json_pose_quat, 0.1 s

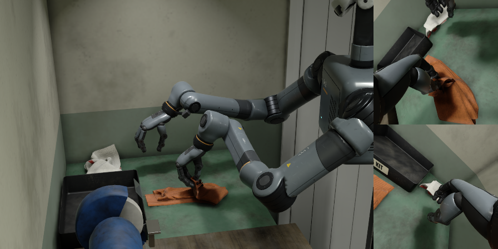R 676 -246 959, 9 2 -100, 97 22 10, 37, tips 17 20 124, 26 73 124, 6 73 125, -15 73 121. L 527 -92 911, -18 1 -98, -98 7 18, 0, tips 16 -39 123, 24 -53 125, 6 -51 125, -13 -47 121. Base. Camera 479 1431 1732, 4 -92 -38, -100 -3 -2
{"right": {"position": [0.676, -0.246, 0.959], "rotation": [0.029, 0.625, 0.779, 0.038], "gripper": 0.037, "thumb": [0.017, 0.020, 0.124], "index": [0.026, 0.073, 0.124], "middle": [0.006, 0.073, 0.125], "ring": [-0.015, 0.073, 0.121]}, "left": {"position": [0.527, -0.092, 0.911], "rotation": [0.063, 0.677, -0.730, -0.065], "gripper": 0.000, "thumb": [0.016, -0.039, 0.123], "index": [0.024, -0.053, 0.125], "middle": [0.006, -0.051, 0.125], "ring": [-0.013, -0.047, 0.121]}, "base": [0.000, 0.000, 0.000]}

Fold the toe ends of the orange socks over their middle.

{"right": {"ring": [-0.015, 0.074, 0.121]}, "left": {"position": [0.541, -0.099, 0.893], "rotation": [0.068, 0.705, -0.702, -0.070], "thumb": [0.022, -0.076, 0.103], "index": [0.022, -0.030, 0.114], "middle": [0.006, -0.039, 0.118]}}
